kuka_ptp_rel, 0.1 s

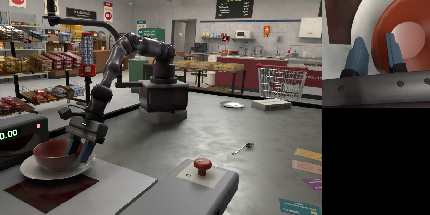R joints 48 78 26 49 -58 34 -150, 498 -416 50, 29 -42 -86, -61 -77 17, 30. Camera 1189 -414 360, -92 31 -25, 32 95 3

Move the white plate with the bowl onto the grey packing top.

PTP_REL {A1 0.57, A2 -2.44, A3 -0.20, A4 3.32, A5 0.13, A6 -0.93, A7 1.78}
